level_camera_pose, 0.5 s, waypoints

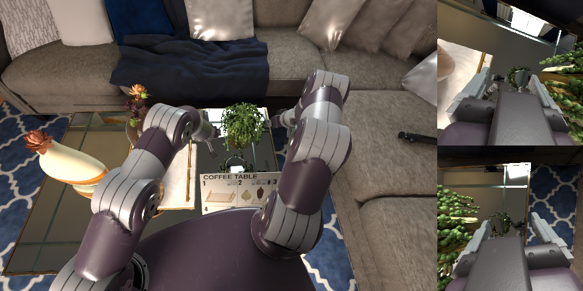R 255 771 608, -18 84 51, 97 6 24, 89. L -52 773 543, 0 85 53, 99 -9 14, 89. Base. Camera 980, 0 85 53, 100 0 0
R564693402482584551597506524089 L487693386500585553599491514089 B500500500

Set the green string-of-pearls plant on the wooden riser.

R561690400479584550596509525094 L488690385500585553599492513094
